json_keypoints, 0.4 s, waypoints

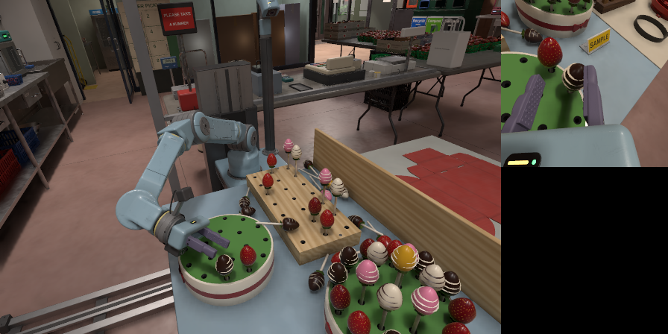R 748 -282 147, 72 65 -23, 67 -59 44, 49. Base. Camera 1153 -314 556, -83 26 -50, 34 94 -7
{"arm": {"points": [660.9, -359.4, 175.0, 724.8, -261.3, 131.8, 770.9, -301.8, 162.3]}, "base": [0.0, 0.0, 0.000]}

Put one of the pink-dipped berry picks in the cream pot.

{"arm": {"points": [576.8, -290.8, 222.8, 630.9, -196.1, 162.1, 682.0, -236.6, 183.1]}, "base": [0.0, -0.1, 0.000]}
